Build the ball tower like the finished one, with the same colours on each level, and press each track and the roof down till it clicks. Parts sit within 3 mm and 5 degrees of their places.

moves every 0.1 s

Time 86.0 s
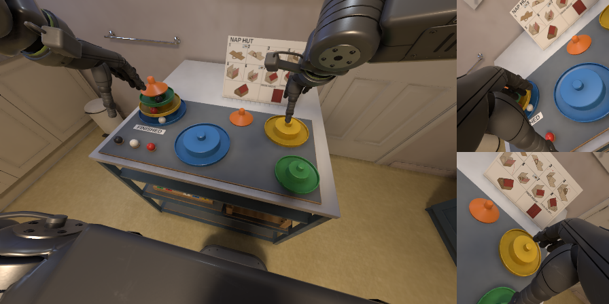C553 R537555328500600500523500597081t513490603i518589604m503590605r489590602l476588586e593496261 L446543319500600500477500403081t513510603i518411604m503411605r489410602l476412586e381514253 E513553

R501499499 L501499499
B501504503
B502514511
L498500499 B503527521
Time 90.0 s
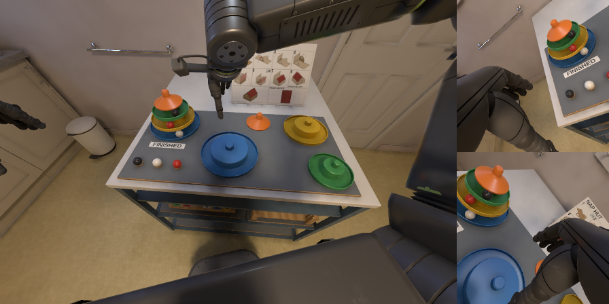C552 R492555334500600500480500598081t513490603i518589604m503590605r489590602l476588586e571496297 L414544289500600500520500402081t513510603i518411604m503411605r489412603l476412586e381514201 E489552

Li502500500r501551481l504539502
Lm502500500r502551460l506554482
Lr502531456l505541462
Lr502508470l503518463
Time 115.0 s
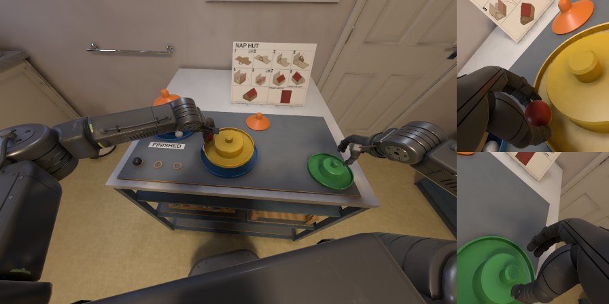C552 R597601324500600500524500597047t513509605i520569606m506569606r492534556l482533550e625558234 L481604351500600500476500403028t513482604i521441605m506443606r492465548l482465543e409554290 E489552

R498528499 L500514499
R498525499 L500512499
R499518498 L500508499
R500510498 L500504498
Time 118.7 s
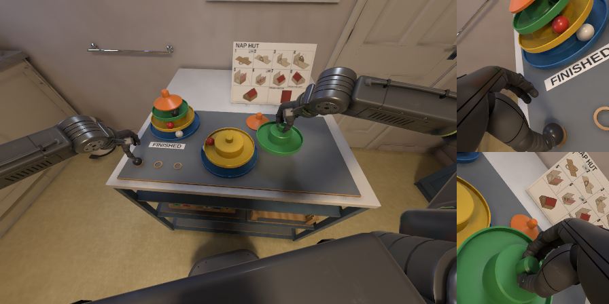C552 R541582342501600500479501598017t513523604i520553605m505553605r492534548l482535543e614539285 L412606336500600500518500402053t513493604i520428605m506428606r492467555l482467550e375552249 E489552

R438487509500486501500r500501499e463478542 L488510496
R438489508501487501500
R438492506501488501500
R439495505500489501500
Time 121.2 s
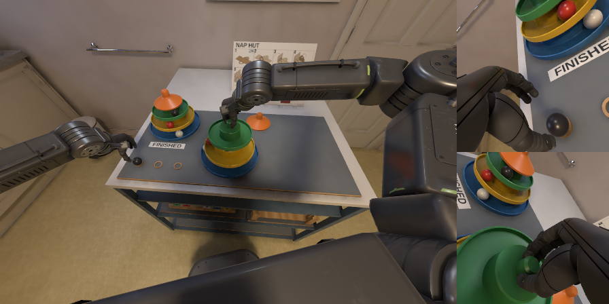C552 R501583347500600500454500589017t513523604i520553605m505553605r492535547l482535543e586532309 L409608335500600500519500402053t513493604i520428605m506428606r492467555l482467550e374552247 E489552

R500506499 L501506499
R500506498501500500500 L500506499
R501506498 L500506499500500501500
R501506499 L501506499
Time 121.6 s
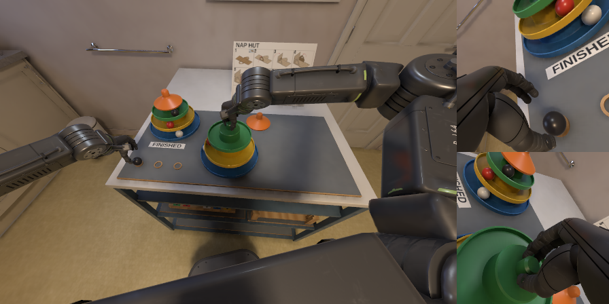C552 R501585347500600501454499589017t513523604i520553605m505553605r492535547l482535543e586533309 L409611335500600500519500402053t513493604i520428605m506428606r492467555l482467550e374553248 E489552

R501506499 L501506499
R501506499 L501506499
R500506499 L500506499
R500506499 L500506499500500500500
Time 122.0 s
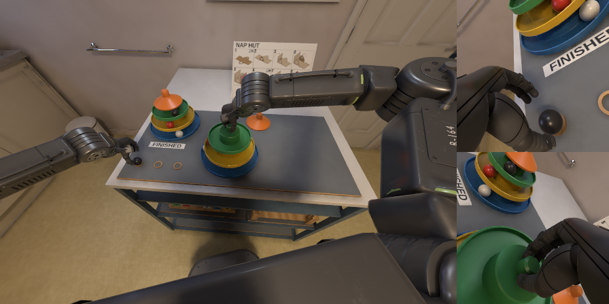C552 R501588347500600501454499589017t513523604i520553605m505553605r492535547l482535543e586535310 L409613335499600500519500402053t513493604i520428605m506428606r492467555l482467550e375554248 E489552

R500506499 L500506499
R501506499 L501506499
R501506499 L501506499
R501506499 L501506499
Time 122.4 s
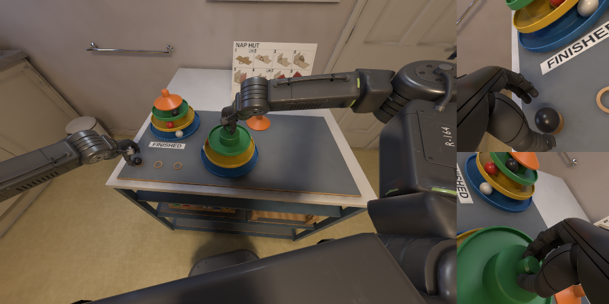C552 R501590347499600501454499589017t513523604i520553605m505553605r492535547l482535543e586536310 L409616335499600500519500402053t513493604i520428605m506428606r492467555l482467550e375555248 E489552

R501507499 L501506499
R501509499 L501506499
R501511499 L501506499
R501512500 L500507500
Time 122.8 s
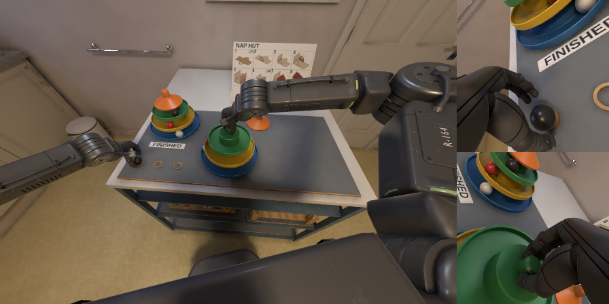C552 R500591347499600502454498589017t512523604i520552605m505553605r492535547l482535543e586537311 L409618335499600500519500402053t513493604i520428605m506428606r492467555l482467550e375556249 E489552

R501514500 L500507500
R501516500 L500506501
R500500501500500500500 L500500501
R501500501
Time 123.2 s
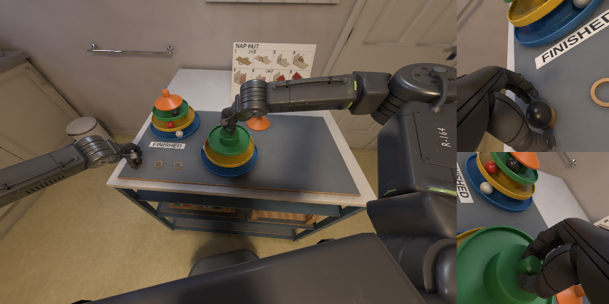C552 R500591348499600501454498589017t512523604i520552605m505553605r492535547l482535543e585537312 L409620335499600500519500402053t513493604i520428605m506428606r492467555l482467550e375557250 E489552

R501500500500500500500
R501501499 L501498499
hold
hold
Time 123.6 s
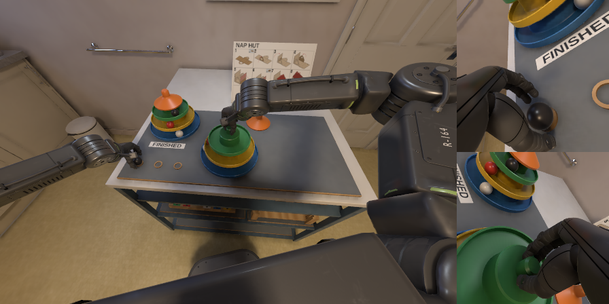C552 R500591347499600501454498589017t512522604i520552605m505552605r492535547l482535543e586537311 L409620335499600500519500402053t513493604i520428605m506428606r492467555l482467550e375557249 E489552

R501501499t501514496i499495498m500495498r499501500 L501502500t500499500i499501500m499501500
Rt500506499i500498499m500498499r500501500 L500504500t500493500i499507500m499507500
R501500499t500499500i500501500m500501500r500499500 Lt500488500i500512500m500512500
R501499499r500499500 L501500500t500488500i500512500m500512500
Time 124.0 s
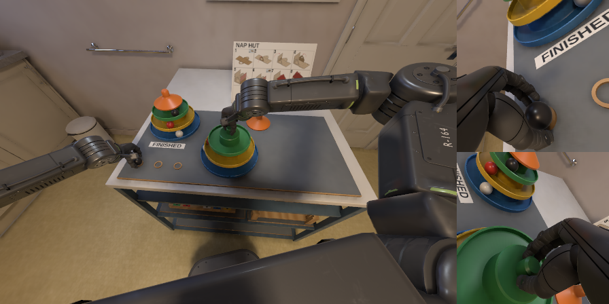C552 R500591347499600501454498589019t512521604i520553605m505553605r492535547l482535543e586537310 L409621335499600500519500402037t513486605i520436605m505436606r492467555l482467550e375557249 E489552

R501492499t500498500i500501500m500501500 L502493499t500489500i500511500m500511500
R502485500t500498500i500502500m500502500 L505484500500501499500t500497500i500505500m500506500
R507480506500501500500t500496500i500504500m500504500 L516475502500502500500t500499499i500501499m500501499
R513481515500502500500t500491500i500512500m500511500r500499503l500500502 L530469505500504500500t501494498i499502499m500502498r500499499l500500499
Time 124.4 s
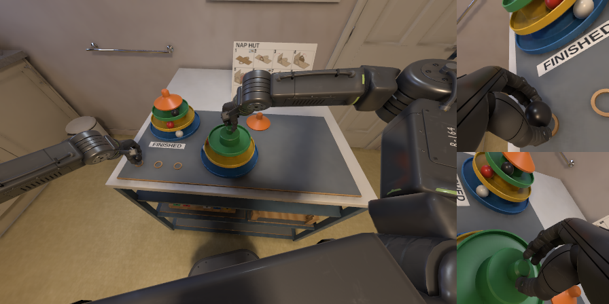C552 R502586348499600501454499589026t512518604i520556605m505556605r492535547l482535543e587535310 L412615335500600500518500402030t512483605i520441605m505442606r492467555l482467550e375556249 E489552

R523488529499504500500t500488500i500515500m500515500l500499503 L545467508500507500500t501491498i499503499r500500497l500500498
R532497542499507500500t500492500r500499506l500498505e509501495 L554467510500509500500i499504499m500503499e513490530
R538505549500510500500l500499503e508504496 L560470511500511500500i500505499m500504499l501500498e518489536
R540510551500511500500l500500503 L562472511500512500500r500500498l501500498e521490538
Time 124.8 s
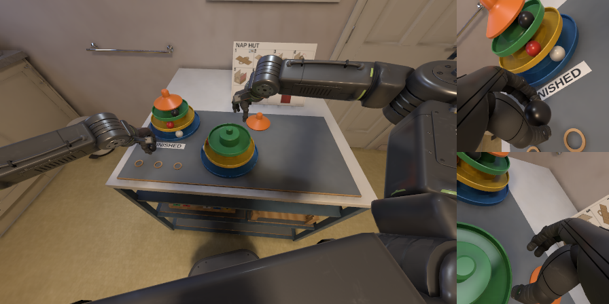C552 R512585363499600500462500593048t512509604i520569605m505570605r492533553l482533547e590535308 L431604339500600500507500400028t513482604i520441605m505442605r492467552l483467548e379553259 E489552

R540513551500512500500r500500502l501500501 L563474511500513500500r500500498e524490539
R540515551500513499500l501500501 L564475511500513499500r500500498l500500498
R540517551501513499500r500500502l500500501 L564477511500513499500
R539520550501512499500l500500501 L565478511500513499500r499500498l500500498
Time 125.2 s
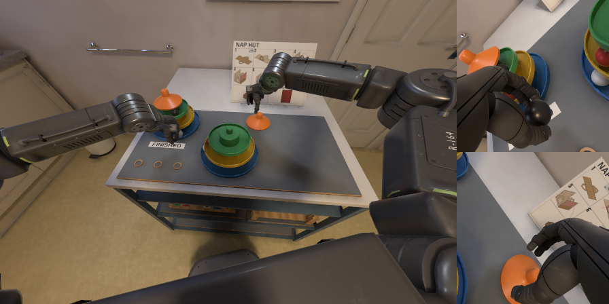C552 R526590381500600499477501597049t512508604i520570605m505570605r492533555l482533549e589538308 L453595343500600500491500400028t513482604i520441605m505442605r492467550l483467546e389549273 E489552

R536523547501510500500l500500501 L565481511500513500500
R532525541501509500500e484512510 L565483511501512500500e541491537
R523524530501507500500e486511509 L563487511501510500500e545492532
R514519517 L558492510501508499500r500499499l500499499e542494528
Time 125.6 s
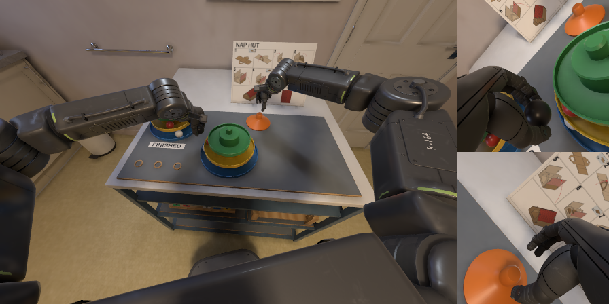C552 R537599395499600499486501599049t512508604i520570605m505570605r492533556l482533550e585543311 L476590347499600500477499403028t513482604i520441605m505442605r491467549l482467544e403546285 E489552

R506512507501502499500 L543500507500506499500e533500520
L526507503e521505512
R499501499 L512507501
hold
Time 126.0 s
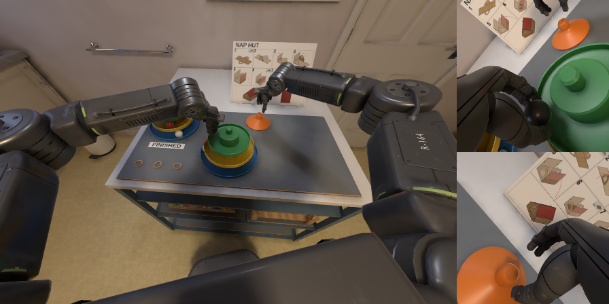C552 R538601396500600500487500599049t512508604i520570605m505570605r492533556l482533550e584544312 L486592349500600499473499404028t513482604i520441605m505442605r492466548l482466544e412547291 E489552

Lt500492499m500503500r500499499l500499500
L499500499501500500500
hold
hold
hold
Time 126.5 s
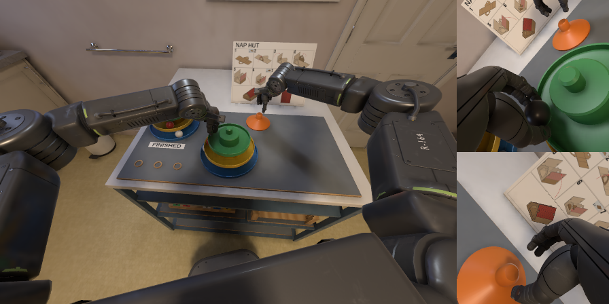C552 R538602396500600500487500599049t512508604i520570605m505570605r492533556l482533550e584545312 L486592349500600500473500404028t512482604i520441605m505442606r492465548l482465544e412547291 E489552

hold
R498499498 L498499498
hold
R498499498 L498499498
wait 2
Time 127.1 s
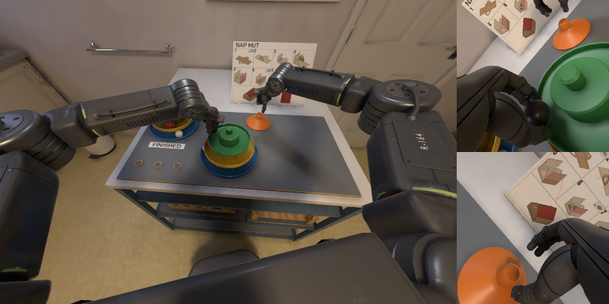C552 R537602396500600500487500599049t512508604i520570605m505570605r492533556l482533550e584545312 L485592349500600500473500404028t512482604i520441605m505442606r492465548l482465544e412547291 E489552

hold
R499506498 L500506499
R499514498 L501511498
R499523499 L501516498
R499528499 L501516498
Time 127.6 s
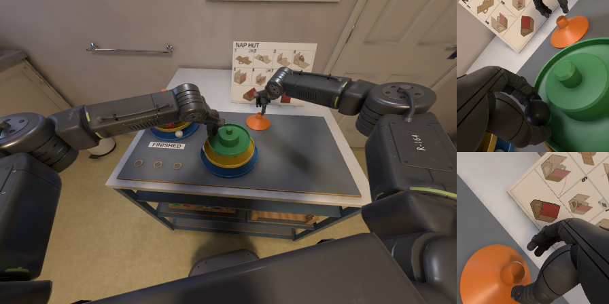C552 R537606396500600500487500599049t512508604i520570605m505570605r492533556l482533550e583547312 L486595349500600500473500404028t512482604i520441605m505442606r492465548l482465544e412549291 E489552

R499525499 L501513499
R499519498 L501509499
Lt502492498m500504498r500499500
R500504498
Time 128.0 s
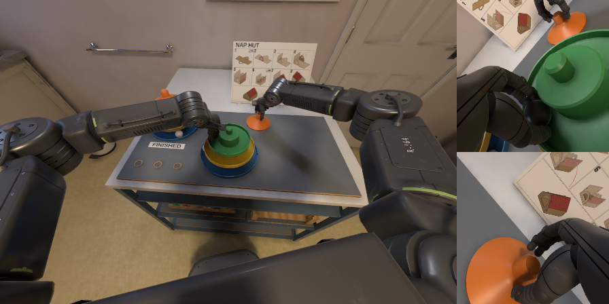C552 R537613396500600500487500599049t512508604i520570605m505570605r492533556l482533550e582550312 L486599349500600500473500404028t512482604i520441605m505442606r492465548l482465544e412551291 E489552

hold
hold
hold
R499499499t500503500i500497500m500498500 Lt500494499i499503499m500502499
R499500499t500509500i500492500m500492500 L499499498t500498500i500501500m500501500
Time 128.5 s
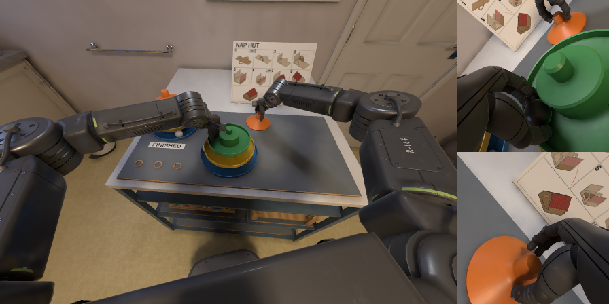C552 R537614396500600500487500599048t512509604i520569605m505570605r492533556l482533550e582550312 L486599349500600500473500404028t513482604i520441605m506442605r492464548l482465544e412551291 E489552

Rt500512500i500488500m500488500 Lt500501500i500499500m500499500
Rt500512500i500488500m500488500 L499497499t500501500i500499500m500499500
Rt500510500i500489500m500489500 L499491499t500502500i500498500m500498500
R500498499t500508500i500495500m500495500 L498484499t500502500i500497500m500497500
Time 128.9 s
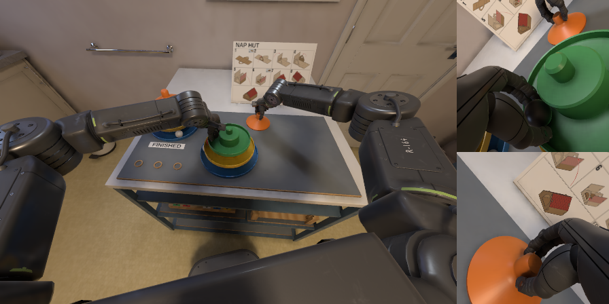C552 R537614396500600500487500599025t512520605i520557606m506558605r492533556l482533550e582551312 L486598349500600500473500404031t513484604i520439605m506441605r492464548l482465544e412551291 E489552

R500493499t501501499i499499499m500500499 L494478499500499500500t500506500i500494500m500493500r500501501l500500501
R499485498t501508497i499498498m500498498r500500498l500500499 L485476500500498500500t500509500i500491500m500489500r500502503l500502502
R497472496500498500500t502514496i499494498m499495497l501500498 L468480502500495500500t500507500r500502506l501502503
R494460492500497500500r500500497e505482497 L452487504500492500500l500501502e473494485
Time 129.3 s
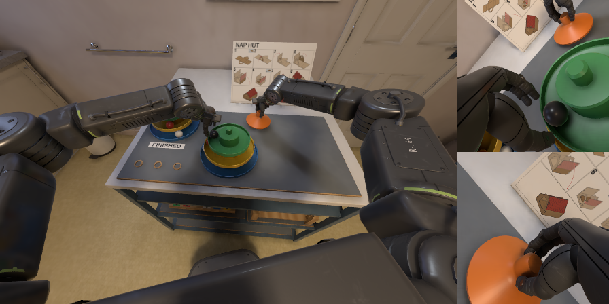C552 R537610396500600500487500599024t513521604i520557605m505557605r492533554l482533549e583549312 L481591349500600500476500403048t513491604i520431605m506431605r492466550l482467546e409547289 E489552

R490452486500495500500i499492498m500493498l501500498e508477495 L442495505500490500500e469496480
R486449479500494500500t501513497r500500498l500500498e509476494 L442499505500490500500r500500502l500500501e470497480
R481451473500493500500i499492498r500500498e509477493 L453501504500492500500t499500500
R477452468500492500500r500500498l500500498 L467501503500495500500r500500502l501500501
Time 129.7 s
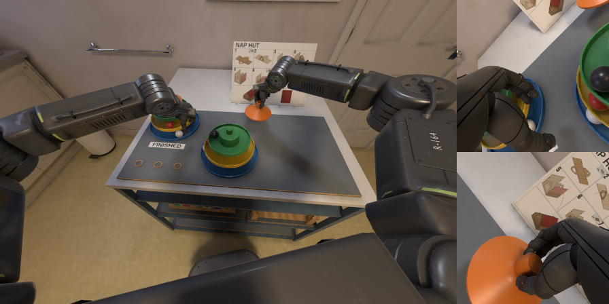C552 R533593390500600500480500598023t513521604i520557605m506557605r492533552l482533546e587540310 L462590352500600500487500401051t513492604i520430605m506429605r492467554l482467547e399546282 E489552

R473456463500491500500 L482501501l500500501
R471460459499491500500r500500498l500501498 Ll500500501
R469465456499491500500 Ll500500501
R468469455499491500500 Ll500500501
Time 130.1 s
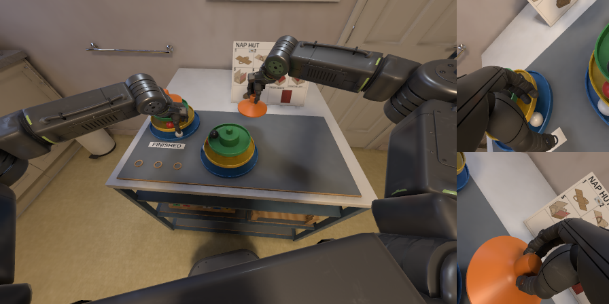C552 R523579377500600500470500595023t512521604i520556605m506557605r492533550l482534544e590534307 L458590352500600500489500401050t512492604i520430605m506429605r492466556l482467548e396546280 E489552

R466473453500491500500r500501498l500501499 Ll500500501
R465477452500491500500e495485499 Ll500500501
R464483450499491500500e492486501
R464489451499492500500e490488503 Ll501500501
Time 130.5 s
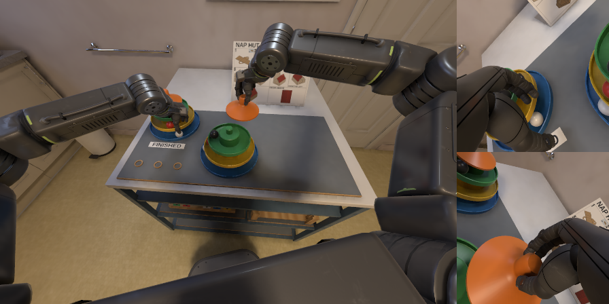C552 R511570361500600501460499592023t512521604i520556605m506557605r492534548l482535543e589529306 L458590352500600500489500401050t512492604i520430605m506429605r492466556l482467549e396546280 E489552

R468500456499494500500e488493505
R474509465499495500500r500501499l500500499
R483515477
R491515487
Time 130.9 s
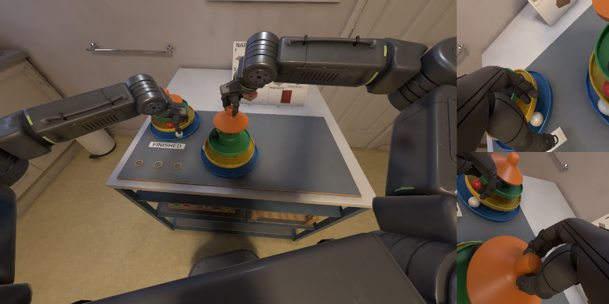C552 R501572348500600500454500589023t512521604i520556605m506557605r492535547l482535543e586528308 L458590353500600500489500401050t512492604i520430605m506429605r492466556l482467550e396547280 E489552

R497511494
R499505497500499501500r499501500
R500501498
hold
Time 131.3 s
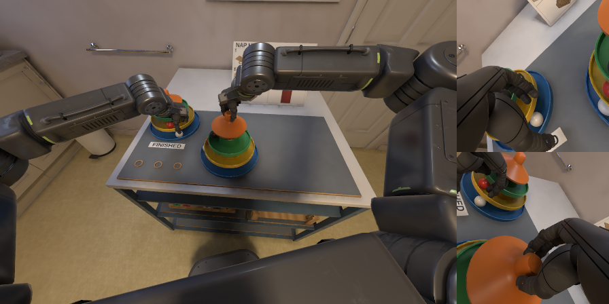C552 R500575346500600500453500588023t512521604i520556605m506557605r491536547l482535543e586529308 L458590352500600500489500401050t512492604i520430605m506429605r492466556l482467550e396546280 E489552

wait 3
R501500499
R501500500 L501500499
hold
hold
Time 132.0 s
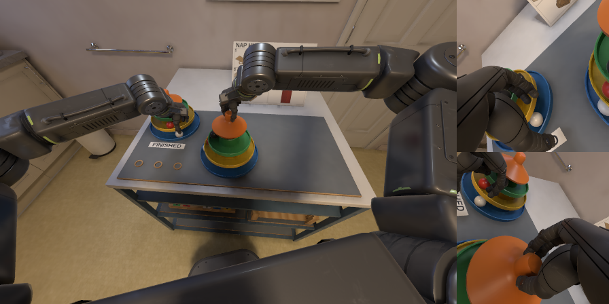C552 R500575347500600500453500588023t512521604i520556605m506557605r491536547l482535543e586529308 L458590353500600500489500401050t512492604i520430605m506429605r492466556l482467550e396547280 E489552

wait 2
R501500498
R501502498500500499500
R501504498
R500506498 L500499499
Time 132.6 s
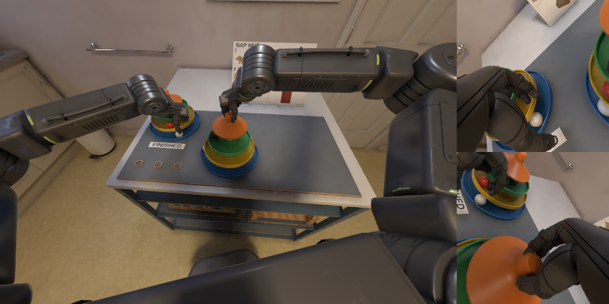C552 R501576347500600500453501588023t512521604i520556605m506557605r491536547l482535543e586529308 L458590353500600500489500401050t512492604i520430605m506429605r492466556l482467550e396547280 E489552

R500506498
R500506499
R500506499
R500506499
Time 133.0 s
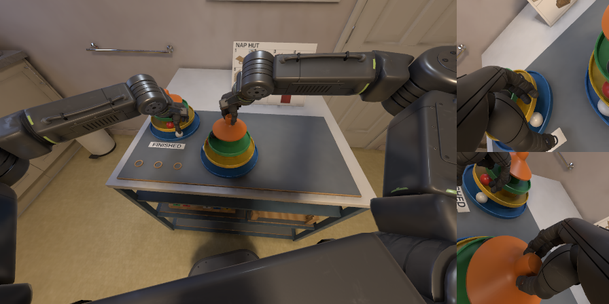C552 R501579346500600500453500588023t512521604i520556605m506557605r491536547l482535543e586530309 L458590353500600500489500401050t512492604i520430605m506429605r492466556l482467550e396547280 E489552

R500507499
R500506499
R500506499
R500506499
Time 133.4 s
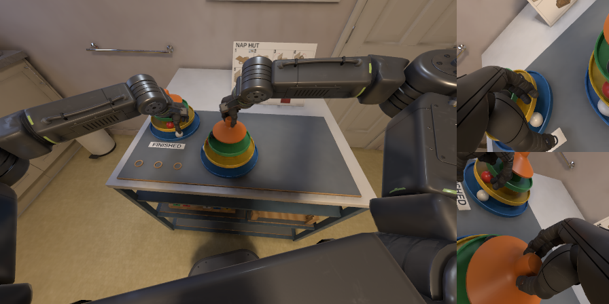C552 R501581347500600500453501588023t512521604i520556605m506557605r491536547l482535543e586532309 L458590353500600500489500401050t512492604i520430605m506429605r492466556l482467550e397547280 E489552

R500506499
R500506498
R500506498
R501507499
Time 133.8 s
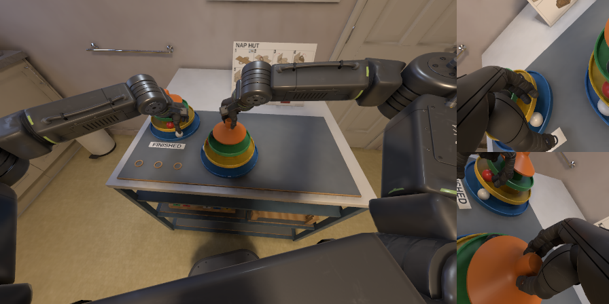C552 R501583347500600500453500588023t512521604i520556605m506557605r491536547l482535543e586533309 L458590353500600500489500401050t512492604i520430605m506429605r492466556l482467550e397547281 E489552

R501509499
R501511499
R501513499
R501514499
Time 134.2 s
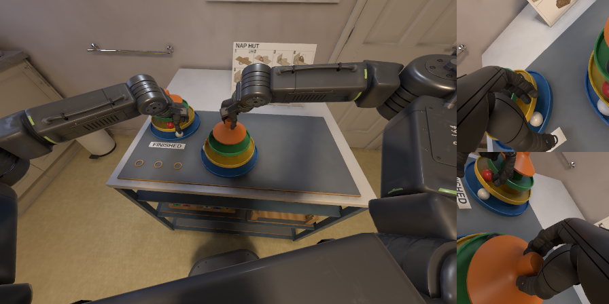C552 R501584347500600501453499588023t512520604i520556605m506556603r491536547l482535543e586534310 L458590353500600500489500401050t512492604i520430605m506429605r492466556l482467550e397547281 E489552

R501516499
R500500500500500500500
R501499500499500500500
hold
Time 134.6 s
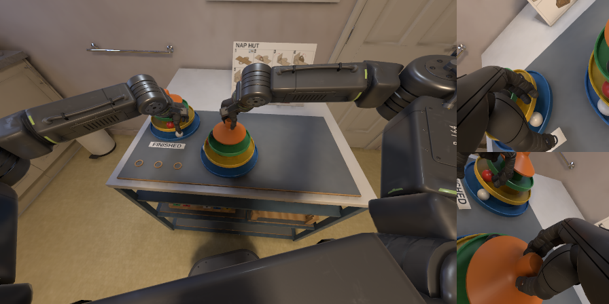C552 R500583347500600500453499588023t513520604i520555605m506555604r491536547l482535543e586534310 L458590353500600500489500401050t512492604i520430605m506429605r492466556l482467550e397547281 E489552

hold
hold
hold
R501500498499500499500t501513497i499495499m499496499
Rt500505499i500498500m500498500
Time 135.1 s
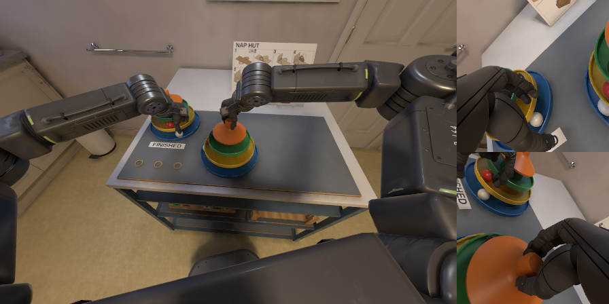C552 R501583347500600500453500588023t513520604i520556605m505556604r491536547l482535543e586534310 L458590353500600500489500401050t512492604i520430605m506429605r492466556l482467550e397547281 E489552

R501499498t500499500i500500499m501500500
R501498499t500498500i500501500m500501500
R501492498t500498500i500501500m500501500
R502484498t500498500i500502500m500502500
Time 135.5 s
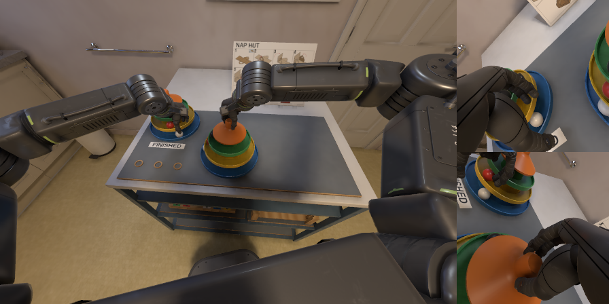C552 R501583346500600499453501588027t513518604i521558605m506558604r491536547l482535543e586533309 L458590353500600500489500401050t512492604i520430605m506429605r492466556l482467550e397546280 E489552

R505474497500501500500t500496500i500505500m500505500
R511469496500503500500t500490500i499512500m500512500r500499504l500499501
R526469492500506500500i499514500r500499503l500498504
R542474488500508500500i499509500r500498506l500499503e531487475
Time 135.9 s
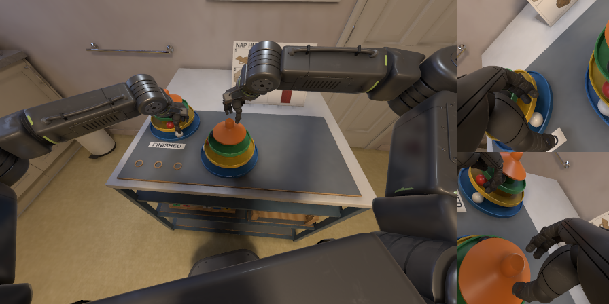C552 R505573345500600499456501590045t513510604i520568605m506568605r491535550l481534544e589530306 L458590353500600500489500401050t512492604i520430605m506429605r492466556l482467550e397547280 E489552

R555480485500511500500i500503500m500503500l501499505e540487466
R561486483500512500500i500499500r500499504e543488459
R561491483499512499500l501500503e541499460
R556494484499510499500r500500502e537508462
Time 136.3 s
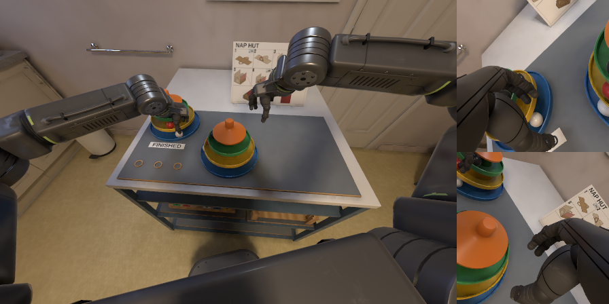C552 R525568340500600500469500595051t513508604i520571605m506570605r491534554l482533549e604527293 L458590353500600500489500401050t512492604i520430605m506429605r492466556l482467550e396547281 E489552

R544497488499507499500l500500502
R530499491499505499500l500500501
R516500495
hold
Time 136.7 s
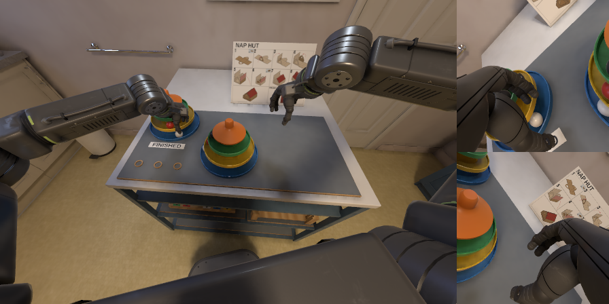C552 R537567337500600499475501597051t513507604i520571605m506570605r491534556l482533550e612530284 L458590353500600500489500401050t512492604i520430605m506429605r492466556l482467550e396547281 E489552

hold
R500499499
hold
hold
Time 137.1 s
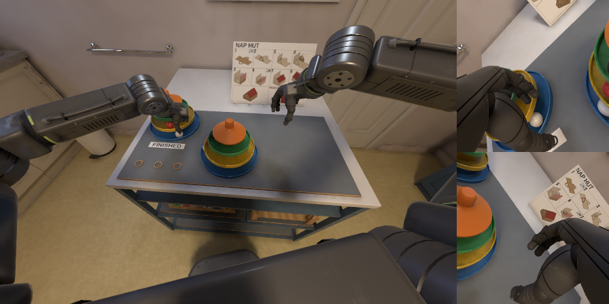C552 R538567337501600499476502597051t513507604i520571605m506570605r491534556l482533550e612531284 L458590353500600500489500401050t512492604i520430605m506429605r492466556l482467550e396547281 E489552

hold
hold
hold
hold
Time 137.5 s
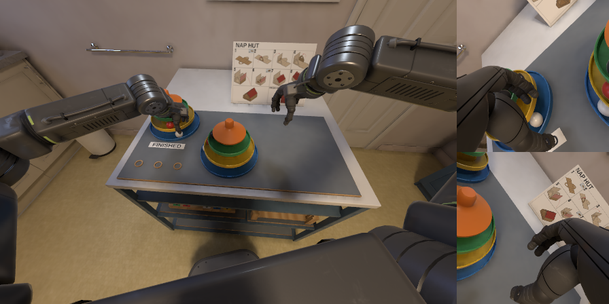C552 R538567337501600499476502597051t513507604i520571605m506570605r491534556l482533550e612531284 L458590353500600500489500401050t512492604i520430605m506429605r492466556l482467550e396547281 E489552

done
